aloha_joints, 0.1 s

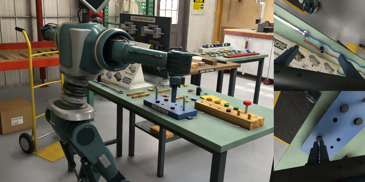R joints 87 81 -94 133 -95 86 -88, 320 -307 74, 0 0 -100, 64 77 0, 4. L joints 104 94 -87 134 -78 103 -120, 280 361 174, -1 0 -100, -32 95 0, 110. Torso joints 416. Base. Camera -628 -1303 506, 57 77 -28, 81 -59 3
[1.812, 1.637, -1.514, 2.336, -1.368, 1.798, -2.093, 1.00, 1.527, 1.405, -1.637, 2.315, -1.654, 1.494, -1.529, 0.04, 0.416, 0.000, 0.000, 0.000]

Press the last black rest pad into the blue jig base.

[1.811, 1.636, -1.516, 2.337, -1.370, 1.795, -2.093, 1.00, 1.612, 1.413, -1.542, 2.259, -1.524, 1.619, -1.583, 0.07, 0.416, 0.000, 0.000, 0.000]
